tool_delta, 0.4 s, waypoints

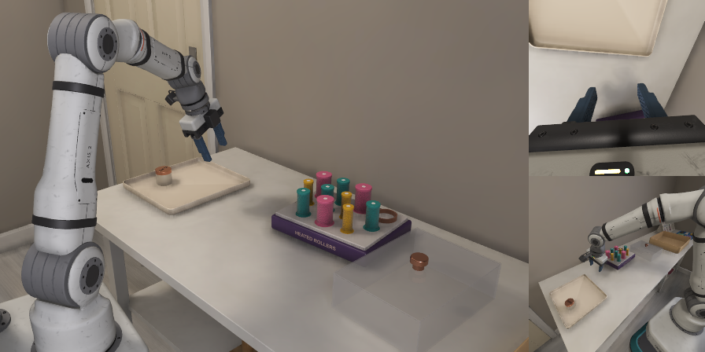R -134 516 1361, 28 94 20, 52 -32 79, 59. Camera 676, 0 40 92, 100 1 0

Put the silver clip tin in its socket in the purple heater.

R631507487512539562500
